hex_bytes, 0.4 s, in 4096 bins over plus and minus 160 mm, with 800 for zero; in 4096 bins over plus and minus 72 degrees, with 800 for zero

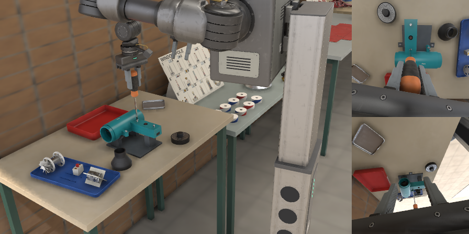R -6 532 1688, -23 85 -47, 90 0 -44, 54. L -181 540 1397, 1 100 0, -76 1 -65, 29. Base. Camera 791, -2 44 90, 100 4 0

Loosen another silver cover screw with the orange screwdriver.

80080080080080080082F8017F88007FE8017B4FF8800800800
